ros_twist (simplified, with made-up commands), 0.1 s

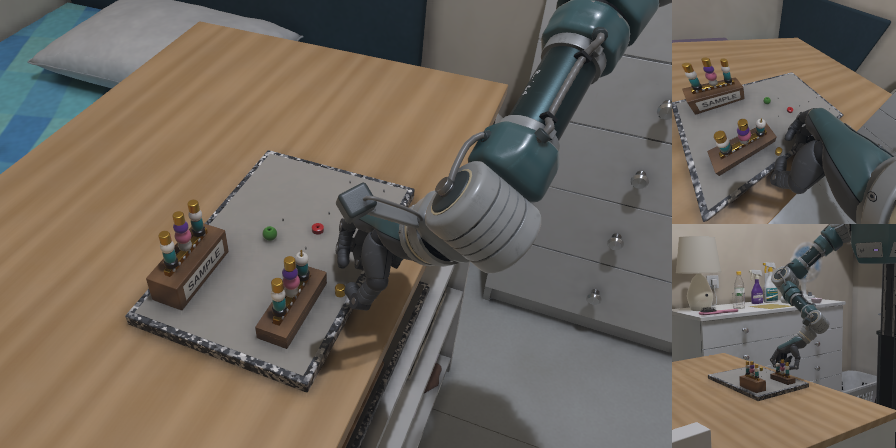R 488 -36 36, 33 25 -91, 60 -80 0, 16, tips 17 25 107, 17 69 108, 6 44 74, -10 40 66, -21 39 59. Base. Camera 276 401 571, 33 -66 -68, -90 -45 -1

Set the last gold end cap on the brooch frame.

twist: {linear: {x: 0.001, y: -0.003, z: -0.008}, angular: {x: 0.00, y: 0.00, z: 0.00}}
gripper: {position: 0.016}
thumb: {thumb_x: 0.000, thumb_y: 0.000, thumb_z: 0.000}
index: {index_x: 0.000, index_y: 0.000, index_z: 0.000}
middle: {middle_x: 0.000, middle_y: 0.000, middle_z: 0.000}
ring: {ring_x: 0.000, ring_y: 0.000, ring_z: 0.000}
little: {little_x: 0.000, little_y: 0.000, little_z: 0.000}
cmd_vel: {linear: {x: 0.000, y: 0.000}, angular: {z: 0.00}}
